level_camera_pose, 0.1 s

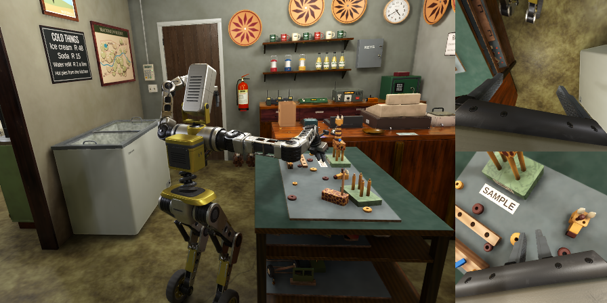R 496 538 1488, 40 86 31, 62 0 -78, 20. L -131 266 1908, 0 100 0, -86 0 52, 110. Base. Camera 635, -1 30 95, 100 5 0
R624635622540586531562500422020 L467567727500600500414500552110 B500500500

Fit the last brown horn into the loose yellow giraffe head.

R616635632539586531563500422020
